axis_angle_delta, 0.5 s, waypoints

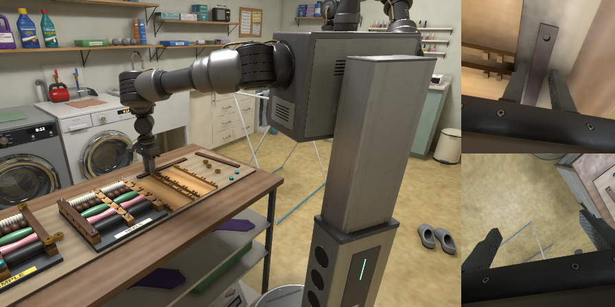R 340 -187 453, 0 0 -100, 0 100 0, 110. L 523 516 29, 0 0 -100, 89 45 0, 32. Base. Camera -610 589 582, 85 -34 -40, -36 -93 1

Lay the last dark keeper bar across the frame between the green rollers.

right position: -0.1 0.0 0.0
left position: 0.0 -0.1 -0.1; rotation: 0.32 -0.94 0.08 0.1; gripper: 0.0
base: 0.0 0.0 0.0
